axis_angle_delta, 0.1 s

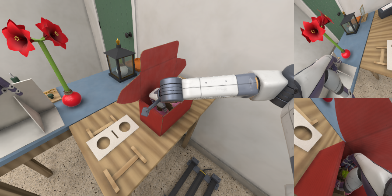R 534 -96 903, 19 -32 -93, 87 50 1, 51, tips 15 14 124, 21 79 126, 4 80 125, -13 80 121, -28 81 109. L 412 412 1062, 0 0 -100, -100 0 0, 72, tips 15 12 123, 16 -105 124, 6 -44 75, -10 -40 68, -22 -38 61. Base. Head -4 40. Camera 135 -5 1297, 77 -5 -64, -6 -100 0

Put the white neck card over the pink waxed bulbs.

right position: 0.0 0.0 1.0; thumb: 0.0 0.0 0.0; index: 0.0 0.0 0.0; middle: 0.0 0.0 0.0; ring: 0.0 0.0 0.1; little: 0.0 0.0 0.0
left position: 0.0 -0.6 -0.8; rotation: 0.00 0.00 -1.00 1.5; gripper: 5.6; thumb: 0.0 -1.1 0.1; index: 0.0 1.1 0.1; middle: 0.0 0.0 0.0; ring: 0.0 0.0 -0.2; little: 0.1 0.0 -0.1
base: 0.0 0.0 0.0
head: 0.1 -0.1
